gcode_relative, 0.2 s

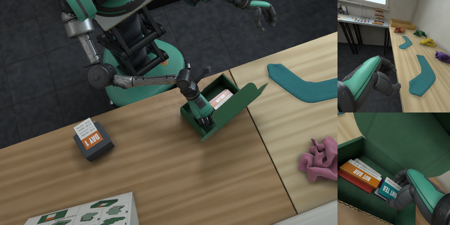R 655 -40 839, 1 1 -100, 100 4 1, 53, tips 15 13 124, 21 81 125, 5 80 126, -13 80 121, -28 77 109. L 549 381 951, 70 -10 -71, -13 -99 1, 36, tips 15 -21 124, 21 -72 125, 4 -72 125, -12 -73 121, -27 -75 109. Base. Camera 991 -397 2180, -30 17 -94, 61 79 -5

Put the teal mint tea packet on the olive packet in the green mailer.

T1 G91 G1 X-0.3 Y0.3 Z-0.6 A0.0 B0.0 C0.0 S38.2
T1 M100 (thumb) -0.1 -2.8 0.1
T1 M100 (middle) 0.5 1.3 -0.4
T2 G91 G1 X0.0 Y0.0 Z0.0 A0.0 B0.0 C0.0 S36.8
